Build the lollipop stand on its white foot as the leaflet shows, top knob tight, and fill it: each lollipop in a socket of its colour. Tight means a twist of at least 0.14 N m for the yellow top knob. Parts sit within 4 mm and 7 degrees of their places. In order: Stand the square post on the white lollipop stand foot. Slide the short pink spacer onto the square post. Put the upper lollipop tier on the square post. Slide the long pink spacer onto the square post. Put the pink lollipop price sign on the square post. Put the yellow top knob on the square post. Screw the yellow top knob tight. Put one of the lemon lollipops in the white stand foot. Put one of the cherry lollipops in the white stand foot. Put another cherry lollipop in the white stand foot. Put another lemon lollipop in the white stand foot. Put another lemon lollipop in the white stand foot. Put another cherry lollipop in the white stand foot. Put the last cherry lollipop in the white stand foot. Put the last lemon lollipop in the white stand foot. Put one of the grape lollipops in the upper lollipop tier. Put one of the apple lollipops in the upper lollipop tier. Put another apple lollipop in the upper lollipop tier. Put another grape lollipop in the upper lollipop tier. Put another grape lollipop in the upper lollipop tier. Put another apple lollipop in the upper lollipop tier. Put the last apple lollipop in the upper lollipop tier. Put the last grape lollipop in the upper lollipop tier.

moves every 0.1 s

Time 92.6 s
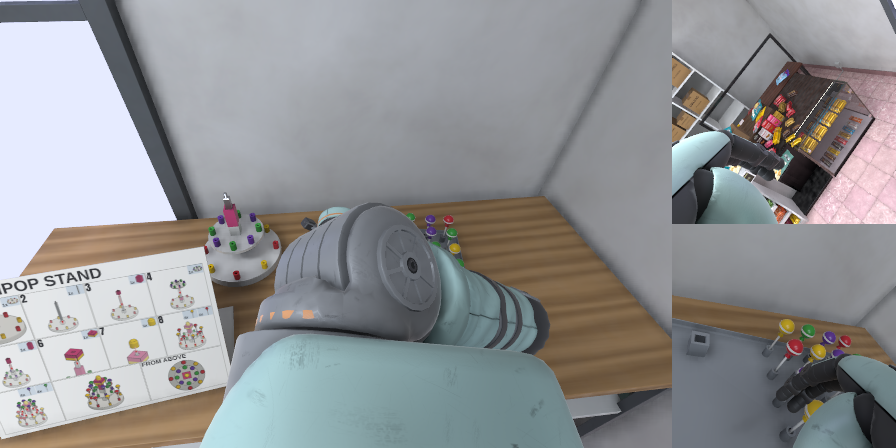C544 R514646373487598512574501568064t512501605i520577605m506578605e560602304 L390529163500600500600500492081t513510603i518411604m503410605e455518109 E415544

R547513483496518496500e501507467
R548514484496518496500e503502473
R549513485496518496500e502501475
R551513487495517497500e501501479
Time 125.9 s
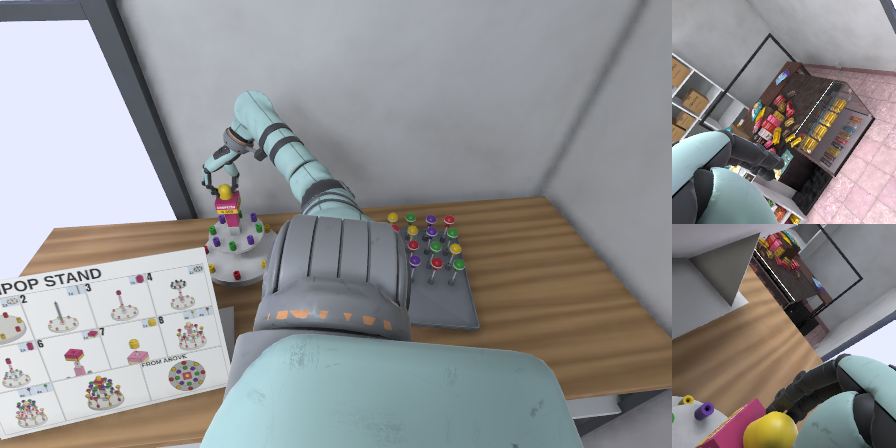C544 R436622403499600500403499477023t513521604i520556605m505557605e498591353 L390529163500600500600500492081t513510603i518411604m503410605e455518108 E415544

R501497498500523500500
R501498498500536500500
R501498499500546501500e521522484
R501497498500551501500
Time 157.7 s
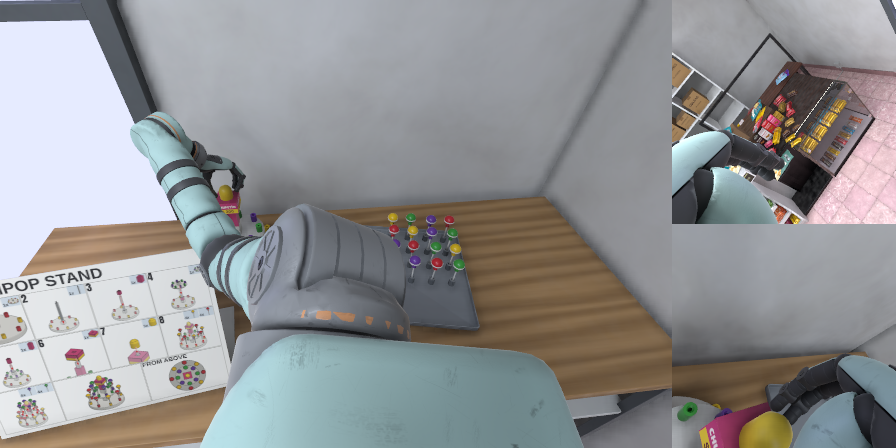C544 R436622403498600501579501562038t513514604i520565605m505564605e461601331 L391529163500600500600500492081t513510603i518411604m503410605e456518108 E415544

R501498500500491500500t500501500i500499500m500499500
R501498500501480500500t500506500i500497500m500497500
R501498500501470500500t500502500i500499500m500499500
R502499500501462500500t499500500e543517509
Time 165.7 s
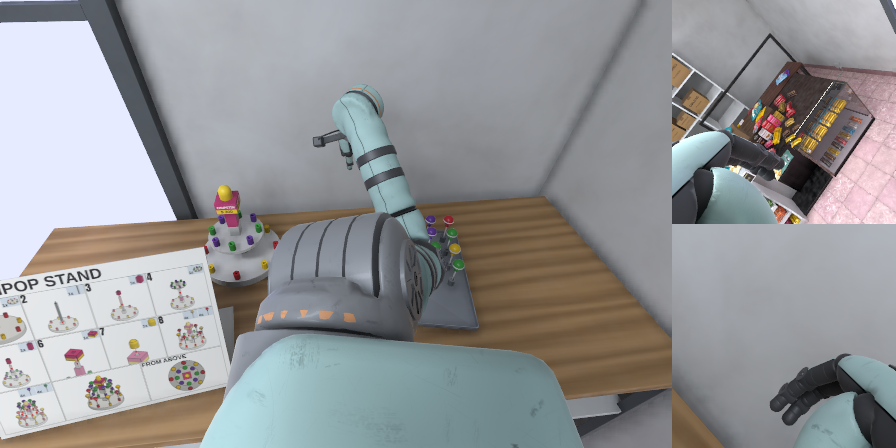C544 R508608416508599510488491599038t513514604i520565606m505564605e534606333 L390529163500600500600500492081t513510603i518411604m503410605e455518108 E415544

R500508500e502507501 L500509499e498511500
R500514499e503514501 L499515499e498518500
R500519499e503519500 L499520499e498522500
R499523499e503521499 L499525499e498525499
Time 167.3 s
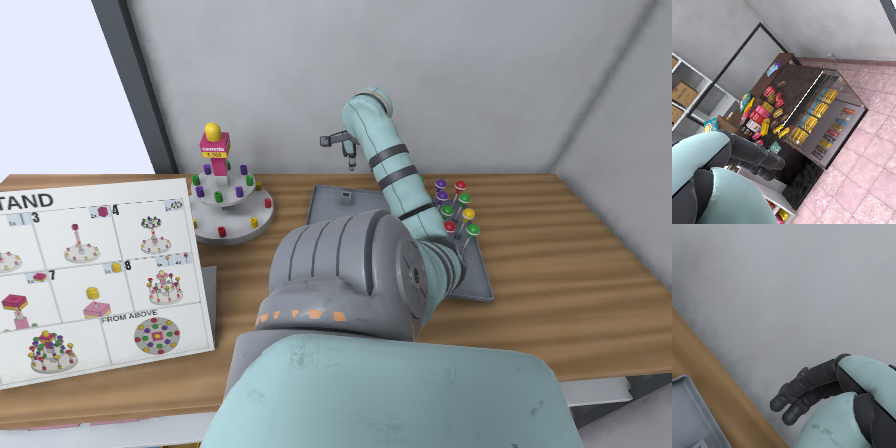C544 R518608415508599510488491599038t513514604i520565606m505564605e548599331 L399529162500600500600500492081t513510603i518411604m503410605e461519106 E415544

R501507499e507505502 L502507499e497515501
Re506499501 L502501499
hold
L501499499
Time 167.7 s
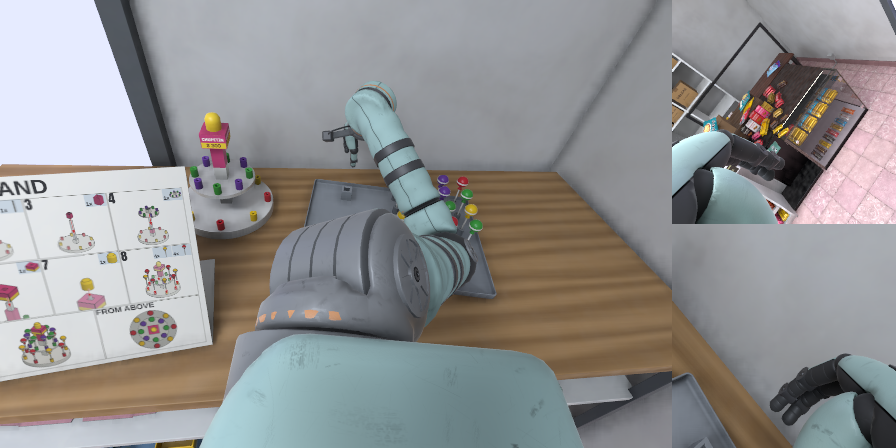C544 R519605415508599510488491599038t513514604i520565606m505564605e552597331 L401527162500600500600500492081t513510603i518411604m503410605e461519106 E415544

hold
hold
R504496500500503500500
R509493501501507499500t500502500i500498499m500499500
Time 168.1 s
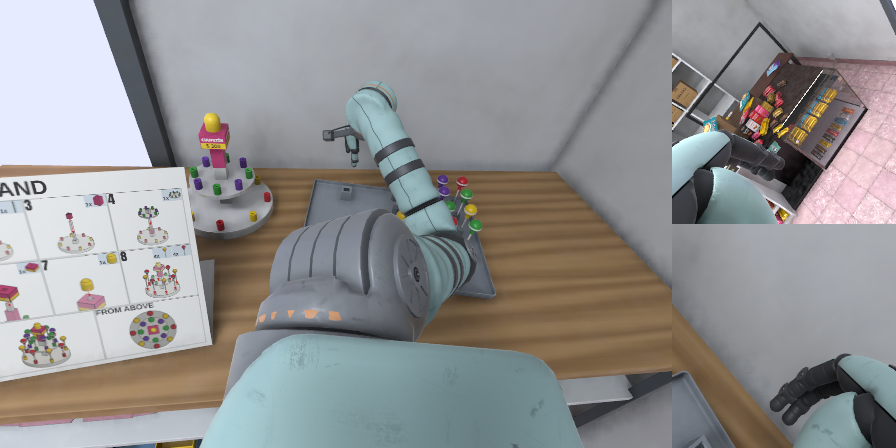C544 R520605415509599510491491599038t513514604i520565606m505564605e552597331 L401527162500600500600500492081t513510603i518411604m503410605e461519106 E415544

R517495502501511498500t500505500i499497499m500498500
R523499502501515498500t500502500i500498500m500499500
R525502502502517497500t500505500i500497500m500498500
R525503503502518496500t500499500i500500501m500500501
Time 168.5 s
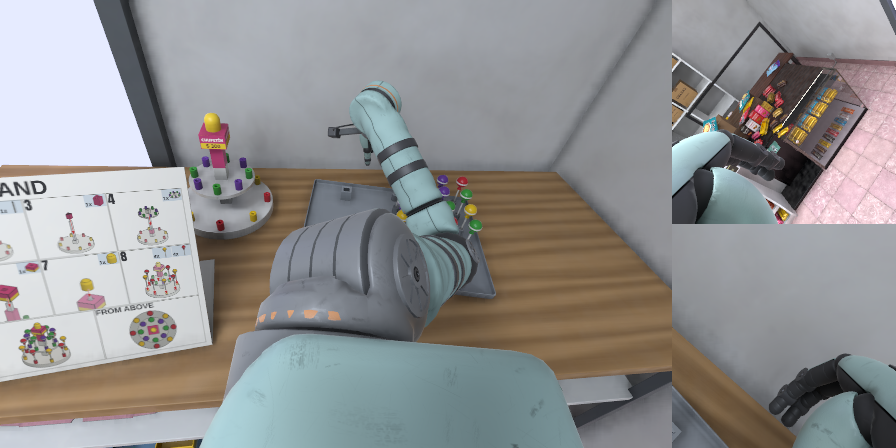C544 R530605416514599510514488598031t513518604i520561605m505562605e553597331 L401527162500600500600500492081t513510603i518411604m503410605e461519106 E415544

R524503503501518496500i500501500
R524503503501518496500
R524504503501518496500
R524505503501518496500
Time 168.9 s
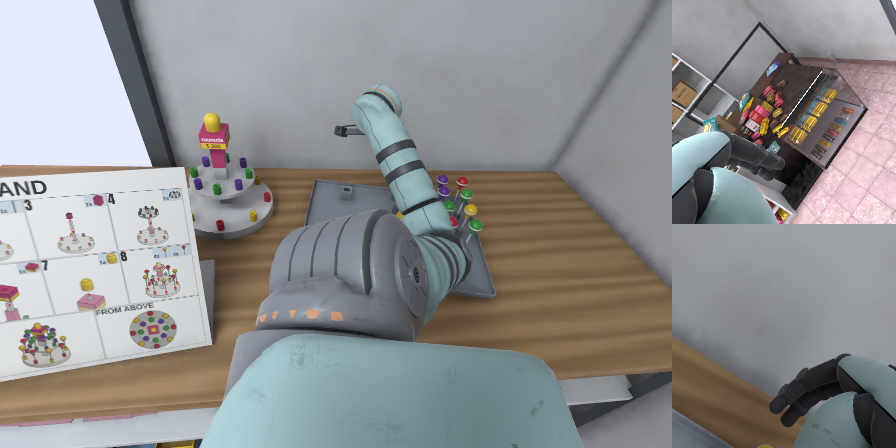C544 R541607418521598506539486591034t513516604i520563605m505563606e551597332 L401527162500600500600500492081t513510603i518411604m503410605e461519106 E415544

R523507503501517496500
R521509502501515497500
R515510501500511497500
R509510501500506498500
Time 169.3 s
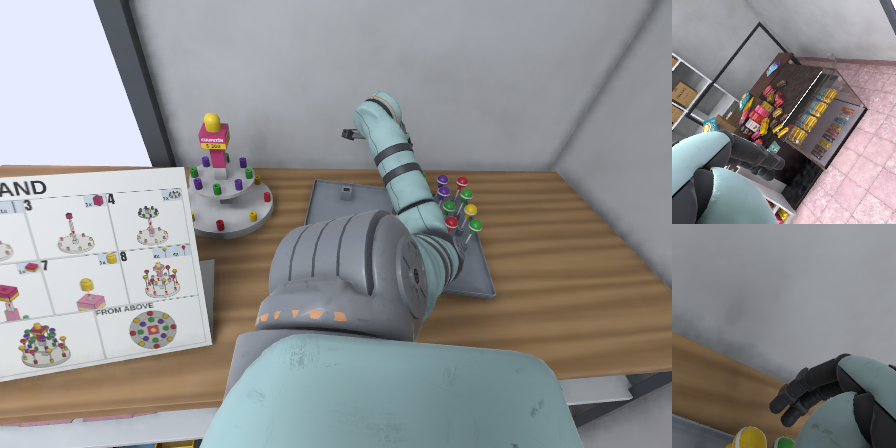C544 R549612419526596501556484582034t513516604i520563605m505563606e548598333 L401527162500600500600500492081t513510603i518411604m503410605e461519106 E415544

R504505500
hold
hold
R502503499
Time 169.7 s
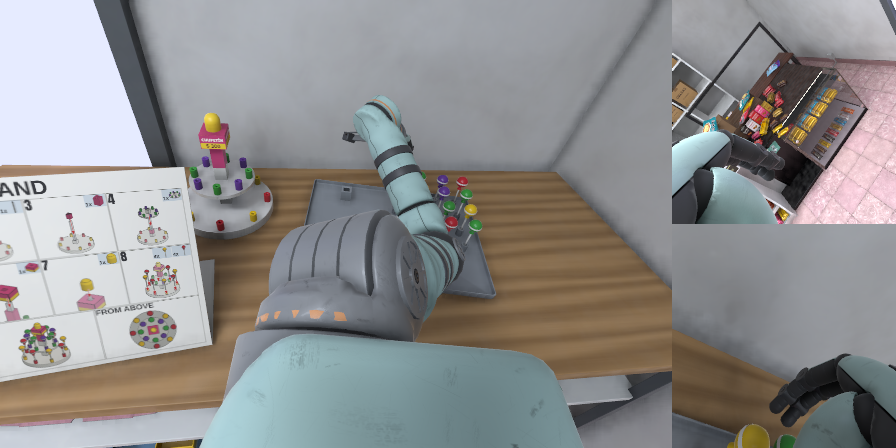C544 R550613419527596502556483581034t513516604i520563605m505563606e548598333 L401527162500600500600500492081t513510603i518411604m503410605e461519106 E415544

R504507500501500500500
R505509500
R504510500t500502500i500498500m500496499
R503508500t500505500i500495500m500494499
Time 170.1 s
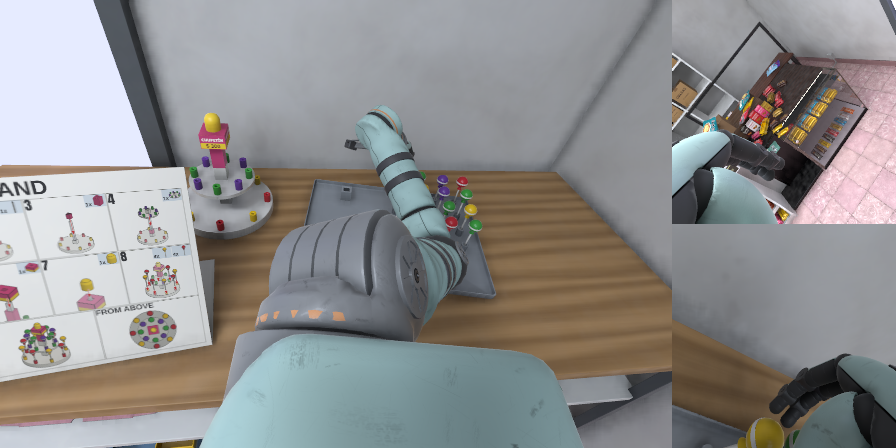C544 R552618419527596502556483581032t513517604i520562605m505561605e549599331 L401527162500600500600500492081t513510603i518411604m503410605e461519106 E415544

R502504499
Rt500504500i500495500m500495500
Rt500504500i500495500m500496500
Rt500501500i500495500m500496500
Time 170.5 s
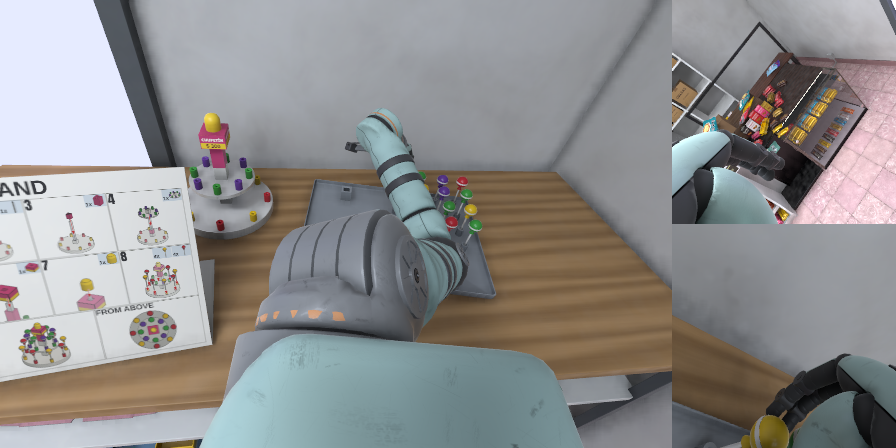C544 R552618419527596502556482581023t513520605i520556605m505556605e550599331 L401527162500600500600500492081t513510603i518411604m503410605e461519106 E415544

Ri500499500m500499500
Rt500505499i500499499m500499499
Rt501510498i499498499m500497499
R500497500t501512497i499496499m500496498
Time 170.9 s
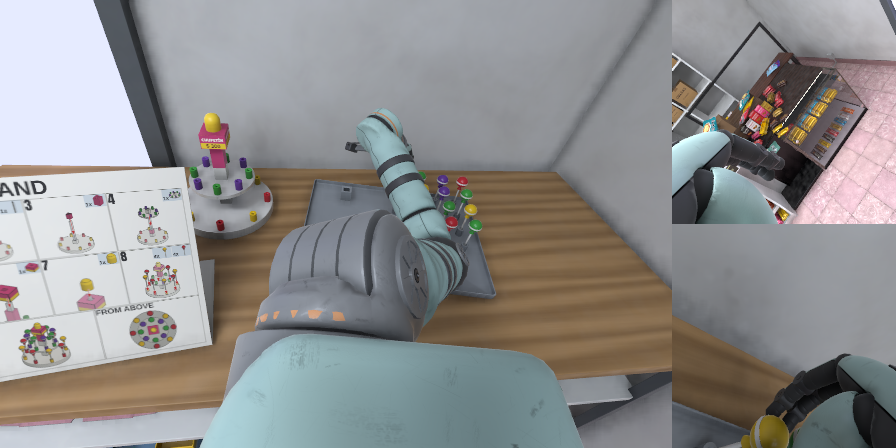C544 R552618419527596502556482581022t513522604i520556605m505556605e550599331 L401527162500600500600500492081t513510603i518411604m503410605e461519106 E415544

R500490500t501510498e501496503
R499481499t501510498i499494499m500494498e501494505
R495472499500499500500e499493508
R488467501500497500500
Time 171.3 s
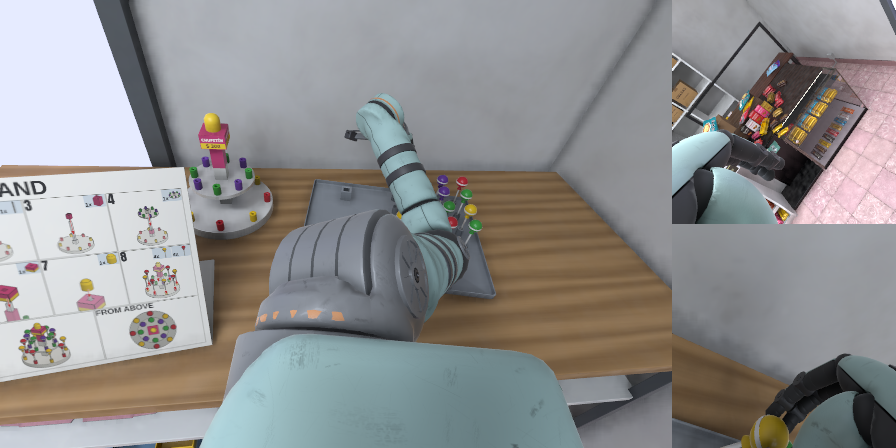C544 R550610419526596503555483582021t513522604i520556605m505555605e550597333 L401527162500600500600500492081t513510603i518411604m503410605e461519106 E415544

R474468502500495500500
R460472503500494500500
R452478504499494499500
R449484504499493499500e472499518
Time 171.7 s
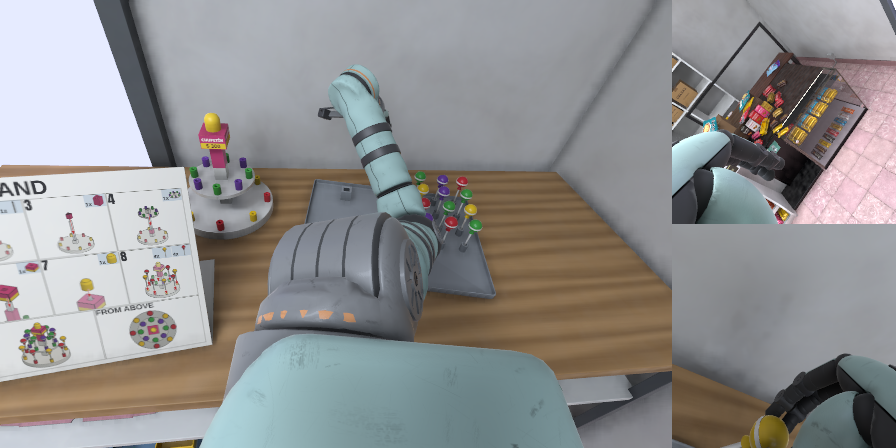C544 R532599421527596505547483586021t513522604i520555605m505555605e541596340 L401527162500600500600500492081t513510603i518411604m503410605e461519106 E415544

R449488504500493500500e473498516
R449490503500493501500e472498514
R449491503499492501500e471497514
R449492504499492500500e471495513
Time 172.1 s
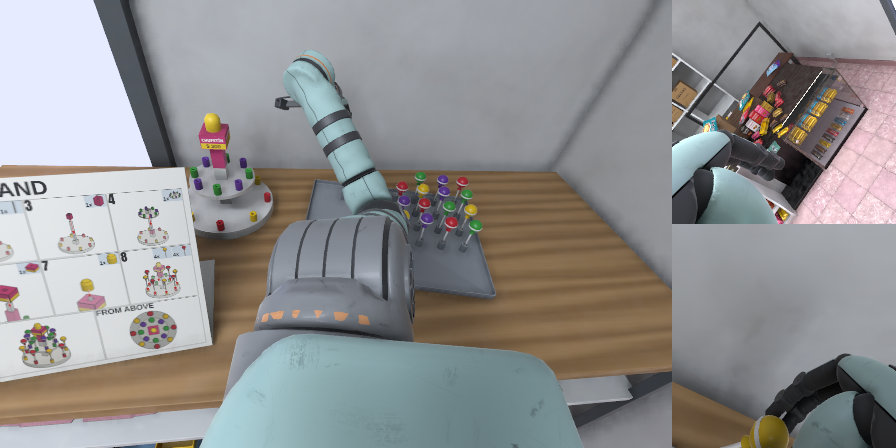C544 R509596423526596507537484591021t513522604i520555605m505555605e528595346 L401527162500600500600500492081t513510603i518411604m503410605e461519106 E415544

R449493504500492500500e471494512
R448492503500492501500e472493511
R449493502499492501500e472491511
R449493502500491500500
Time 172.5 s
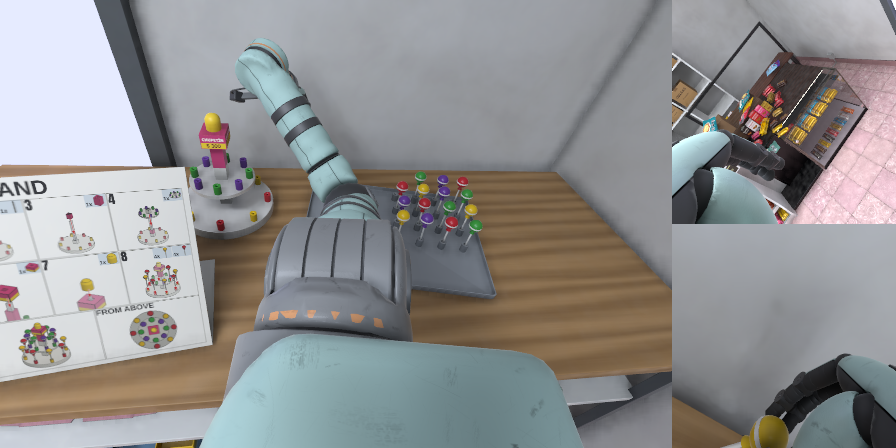C544 R486593424526596509526484595021t513522604i520555605m505555605e515592352 L401527162500600500600500492081t513510603i518411604m503410605e462519106 E415544

R448492501500491501500
R449492500500492501500
R449492498500492501500e471486507
R449492497500492501500
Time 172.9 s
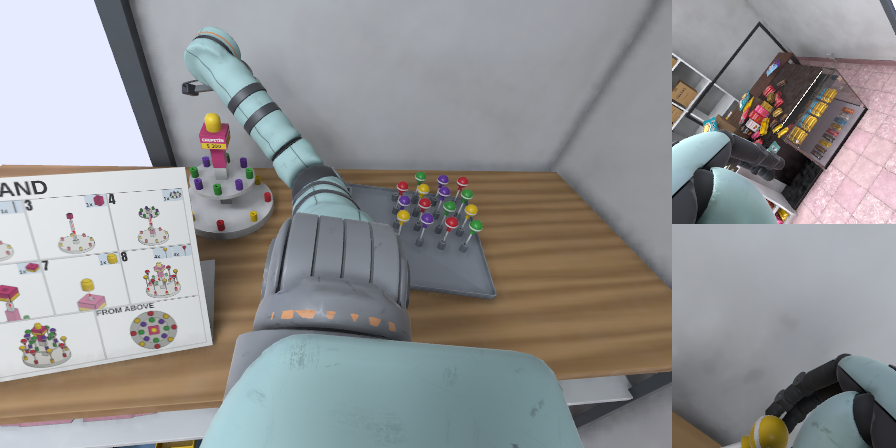C544 R463590424525596512514484598021t513522604i520555605m505555605e502586355 L401527162500600500600500492081t513510603i518411604m503410605e462519106 E415544

R449493496500492501500
R449494493500492501500
R450495488500492501500
R451500485499492501500
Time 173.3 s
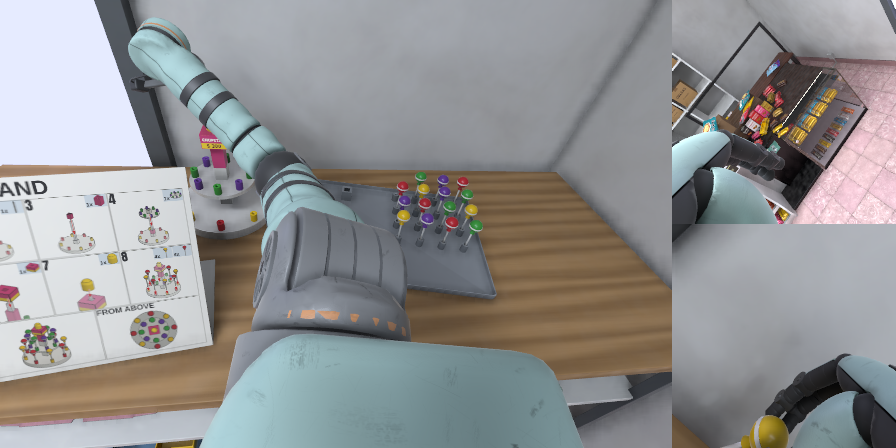C544 R440589421523596514503485599021t513522604i520555605m505555605e488581355 L401527162500600500600500492081t513510603i518411604m503410605e462519106 E415544

R458513485499492501500e480498495
R466526487500493501500
R479533491500494501500
R491534495500495501500
